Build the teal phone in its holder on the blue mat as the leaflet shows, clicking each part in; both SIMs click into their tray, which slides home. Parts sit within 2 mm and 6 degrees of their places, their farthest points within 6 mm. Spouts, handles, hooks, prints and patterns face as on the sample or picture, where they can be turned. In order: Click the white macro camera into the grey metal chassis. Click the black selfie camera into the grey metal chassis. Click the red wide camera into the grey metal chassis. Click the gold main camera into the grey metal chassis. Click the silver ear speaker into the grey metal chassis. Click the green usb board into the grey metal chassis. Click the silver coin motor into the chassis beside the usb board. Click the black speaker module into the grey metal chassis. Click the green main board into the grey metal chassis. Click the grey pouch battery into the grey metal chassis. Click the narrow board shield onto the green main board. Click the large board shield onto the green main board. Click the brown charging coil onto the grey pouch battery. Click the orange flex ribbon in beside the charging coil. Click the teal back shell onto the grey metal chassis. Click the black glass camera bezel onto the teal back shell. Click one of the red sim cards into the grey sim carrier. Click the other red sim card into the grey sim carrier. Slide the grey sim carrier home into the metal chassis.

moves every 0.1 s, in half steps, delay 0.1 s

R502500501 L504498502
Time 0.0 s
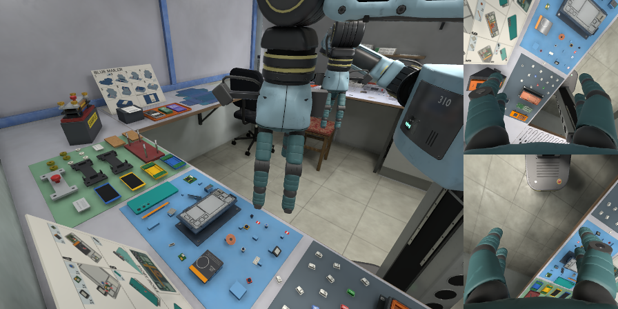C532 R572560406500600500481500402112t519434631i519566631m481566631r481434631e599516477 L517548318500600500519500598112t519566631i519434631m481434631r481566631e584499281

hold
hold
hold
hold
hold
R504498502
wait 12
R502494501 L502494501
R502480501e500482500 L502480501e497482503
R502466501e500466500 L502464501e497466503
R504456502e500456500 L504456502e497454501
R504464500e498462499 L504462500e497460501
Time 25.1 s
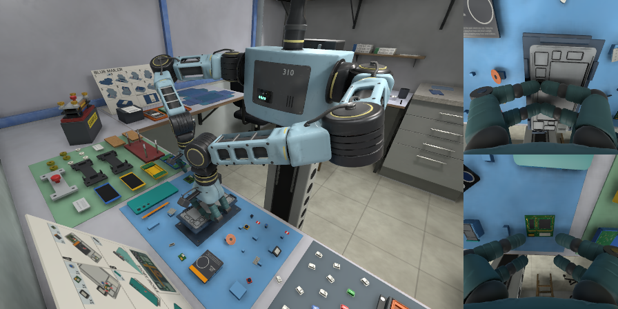C532 R463624419509599510422500562037t519473611i519526611m481526611r481474611e432539478 L485618361503600503423501564000t519507606i519491606m481494607r481506607e552541335

L504494500t500496499i500507498m500504497r500496497
L504494500t500499499i500502499m500501499r500499499
Lt500501499i500498499m500499500r500501500
Lt500503499i500496499m500497500r500503500
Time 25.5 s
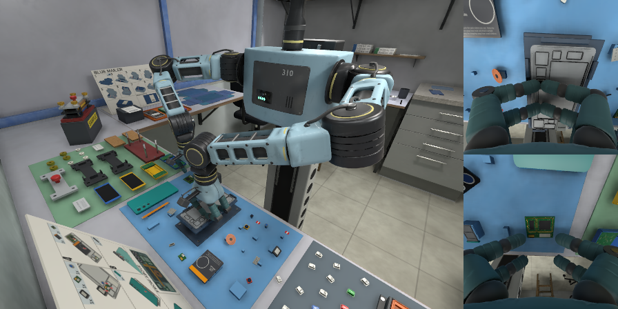C532 R463624419509599511422500562037t519473611i519526611m481526611r481474611e432539478 L485618360504600504423501564000t519508607i519492608m481494607r481506607e553541334

Lt500504499i500495499m500496500r500504500
Lt500504501i500497501m500494501r500506501
Lt500503502i500498502
Lt500502502i500498502m500496501r500504501
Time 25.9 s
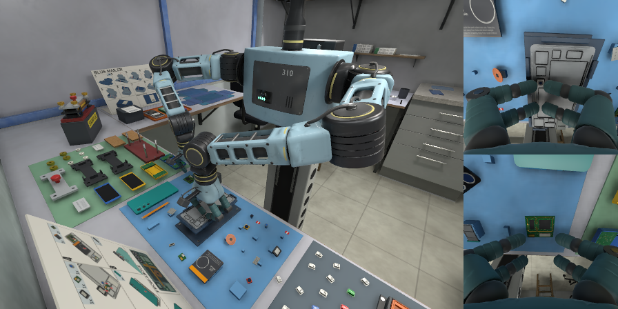C532 R463624419509599511422500562037t519473611i519526611m481526611r481474611e432539478 L485617360504600504423501564008t519511607i519488607m481490608r481510608e553541334

hold
L502498501t500501501
L502494501
L502492501
L504488502
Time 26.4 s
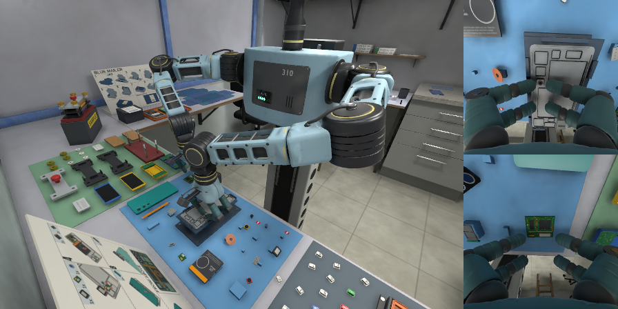C532 R463624419509599511422500562037t519473611i519526611m481526611r481474611e432539478 L485617360504600504423501564012t519514609i519486609m481486609r481514609e553541334

L508486501500504500500
L514480502500514500500t500499500i500501500m500501500r500499500
L531474503501534498500t500498499i500502499m500502499r500498499
L552466506502558496500t500497500i500503500m500503500r500497500
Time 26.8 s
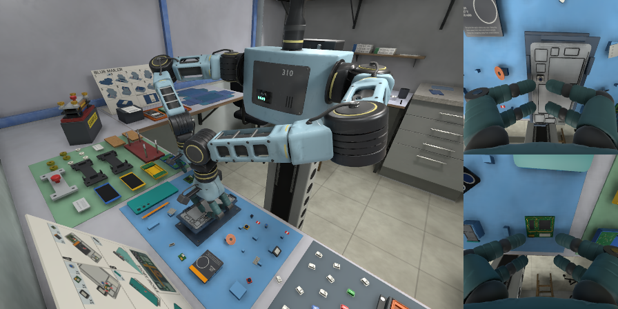C532 R463624419509599511422500562037t519473611i519526611m481526611r481474611e432539478 L486615361504600504426501567011t519513609i519486609m481486609r481514609e554539333

L574468506502586496500t500498499i500503499m500503499r500497499
L588476508502606495500t500499501i500502501m500502501r500498501
L595492507502618495500t500498499i500502499m500502499r500498499
L597508508503622493500t500500501i500500501m500500501r500500501
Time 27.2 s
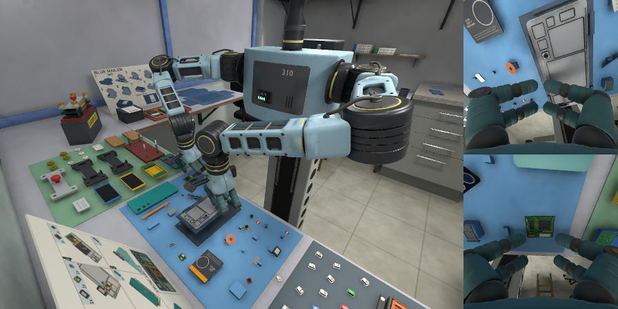C532 R463624419509599511422501562037t519473611i519526611m481526611r481474611e432539478 L498610362507600502465501594006t519511609i519489608m481489608r481511608e562536329

L593528508501624492500
L588540508500622491500e533500490
L577550508500612491500
L567550508499596493500
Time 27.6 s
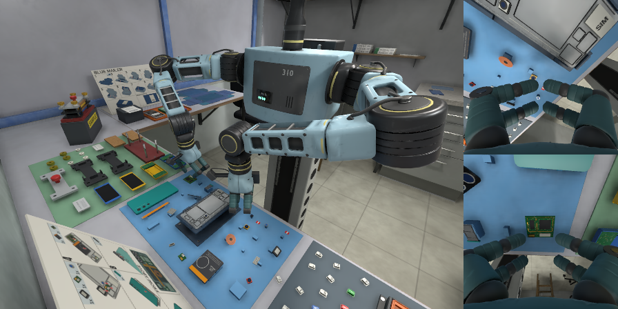C532 R463624419509599511422500562037t519473611i519526611m481526611r481474611e432539478 L511613362510599496524501597006t519511609i519489609m481489609r481511609e568536327

L547542508500568496500
L529528504499542497500
L514518502
L506512501500508500500
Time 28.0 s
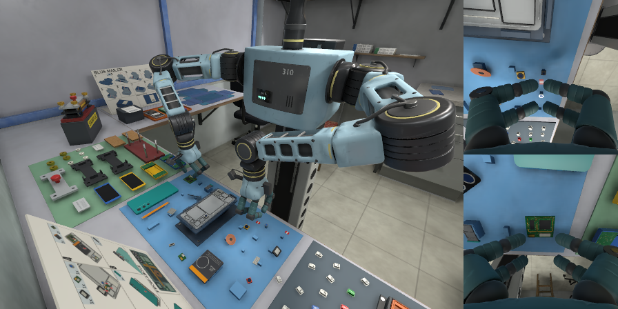C532 R463624419509599511422500562037t519473611i519526611m481526611r481474611e432539478 L519621363510599491564500577006t519511609i519489609m481489609r481511609e571537327

L504508502
L502506501
hold
hold
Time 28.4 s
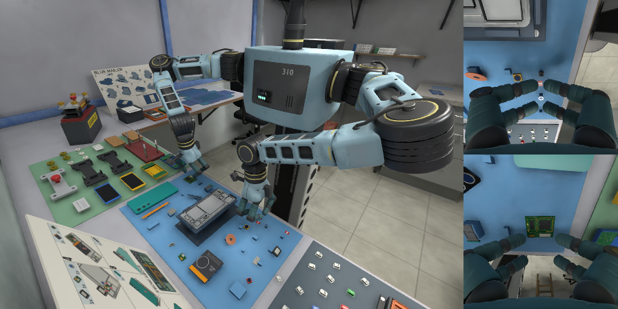C532 R463624419509599511422500562037t519473611i519526611m481526611r481474611e432539478 L520622363510599491567500574006t519511609i519489609m481489609r481511609e571537327

hold
hold
L501506503
L501514503
L501520503499502497500
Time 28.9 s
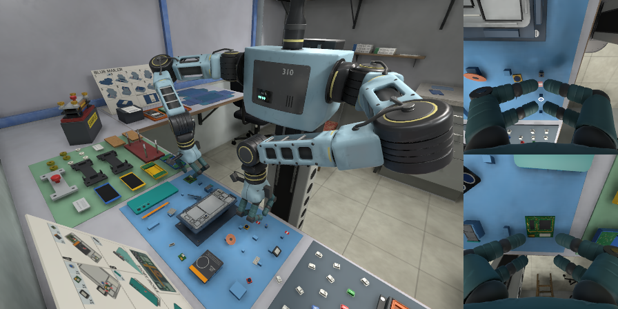C532 R463624419509599511422500562037t519473611i519526611m481526611r481474611e432539478 L520623363510599491567500575006t519511609i519489609m481489609r481511609e571538327

L501520503
L501516503
L501512503500500500500
L502506501
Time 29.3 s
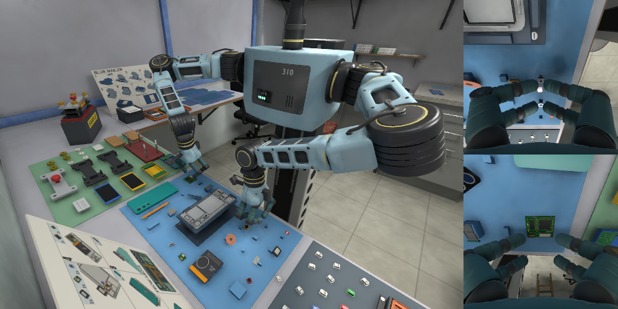C532 R463624419509599511422500562037t519473611i519526611m481526611r481474611e432539478 L520626363511599490567500574006t519511609i519489609m481489609r481511609e569540327

Lt500495500i500505500m500505500r500495500
hold
Lt500495500i500505500m500505500r500495500
Lt500499499i500501499m500501499r500499499
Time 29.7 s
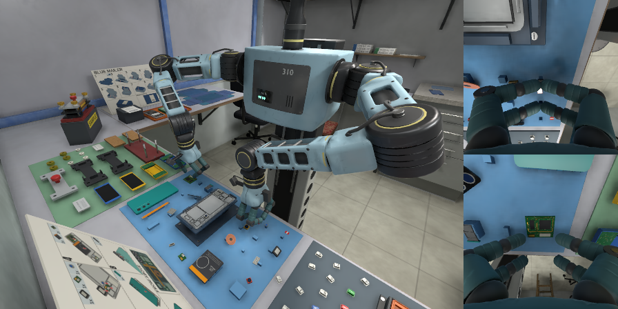C532 R463624419509599511422500562037t519473611i519526611m481526611r481474611e432539478 L520627363511599490567500574000t519507610i519492610m481493610r481507610e569540327

Lt500498497i500504496m500503497r500497497
hold
Lt500496498i500505497m500505497r500495497
L502498501t500496498i500506497
L502494501t500495497i500506496m500505497r500495497
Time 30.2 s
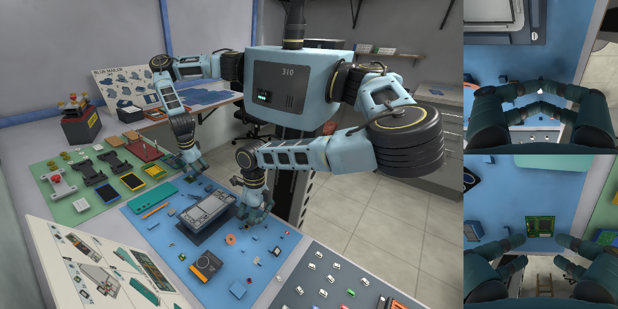C532 R463624419509599511422500562037t519473611i519526611m481526611r481474611e432539478 L520627363511599490567500574000t519507609i519492609m481494608r481506608e569540327

L502490501i500507495m500506496r500494496
L500486500i500508494
L498474499500496500500
L492462499500486500500t500494496i500509493m500507495r500493495
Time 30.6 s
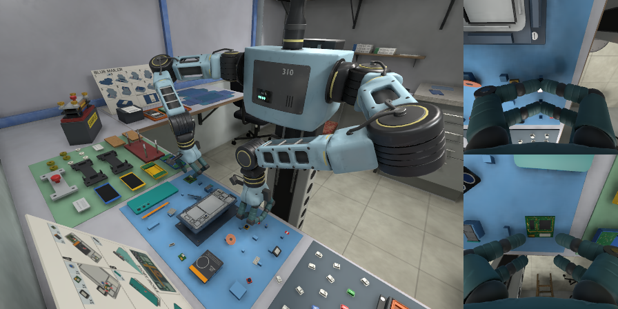C532 R463624419509599511422500562037t519473611i519526611m481526611r481474611e432539478 L520626363511599490567500574000t519507609i519492609m481494608r481506608e569539327

L474452495500466500500
L452448490500442500500
L426454485500416500500
L409462484499396502500
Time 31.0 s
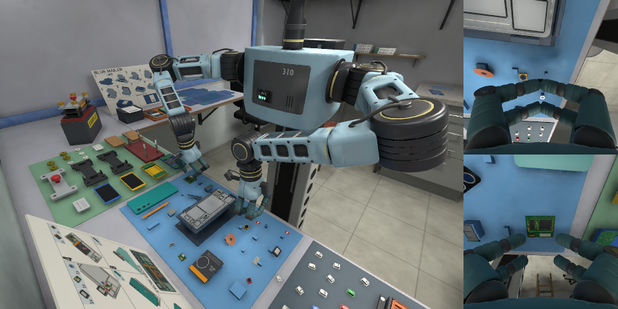C532 R463624419509599511422500562037t519473611i519526611m481526611r481474611e432539478 L516619363512599492555500583000t519507609i519492609m481494608r481506608e569537327

L396476483499384502500e437508524
L390486482499378502500e430510530
L386494480499378502500
L386498480499380502500
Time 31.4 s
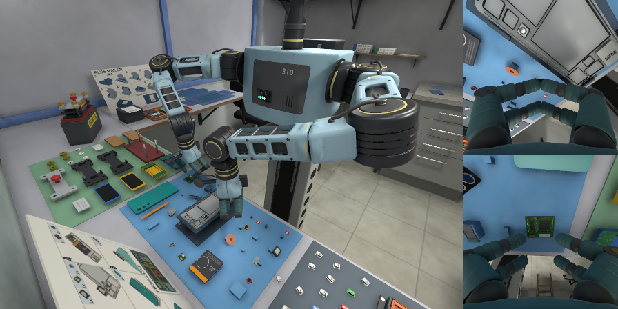C532 R463624419509599511422500562037t519473611i519526611m481526611r481474611e432538478 L500614360515599501497500600000t519507609i519492609m481494608r481506608e559537331

L393498481499390502500
L407500483497406501500
L433500488497432501500
L459502493497458501500
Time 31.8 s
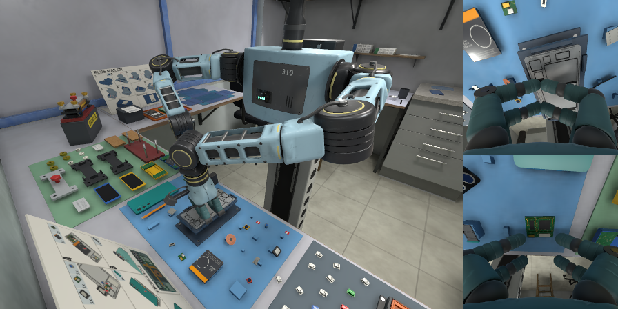C532 R463624419509599511422500562037t519473611i519526611m481526611r481474611e432539478 L482614357512599509439500579000t519507609i519492609m481494608r481506608e548540337

L482504496
L496506498
hold
L503504499499500502500
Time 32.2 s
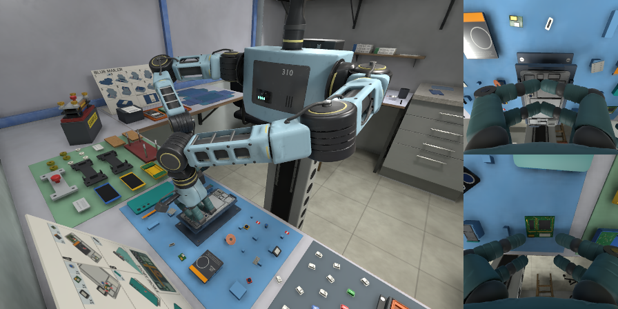C532 R463624419509599511422500562037t519473611i519526611m481526611r481474611e432539478 L476614356511599510425501566000t519507609i519492609m481494608r481506608e545542340

hold
hold
hold
L504504502499498502500
L504506502
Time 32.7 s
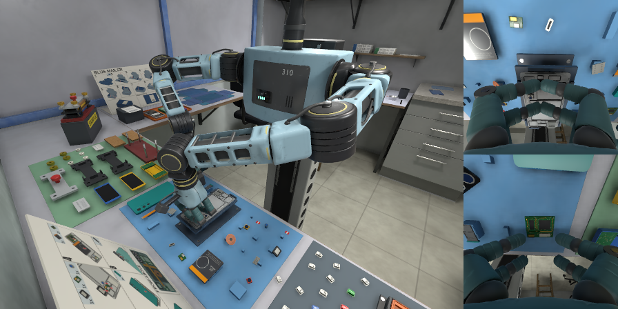C532 R463624419509599511422500562037t519473611i519526611m481526611r481474611e432539478 L476615356510599510425501566000t519507609i519492609m481494608r481506608e545542340

L502508501
L502508501
L502506501499500502500
L502504501
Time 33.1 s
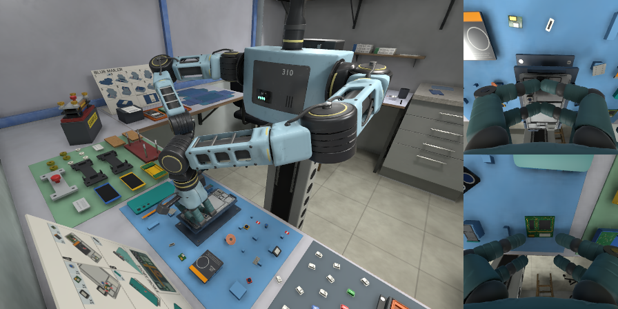C532 R463624419509599511422500562037t519473611i519526611m481526611r481474611e432539478 L476616356509599510425500566000t519507609i519492609m481494608r481506608e545542340

L504508500
L504514500
L504520500
L504526500
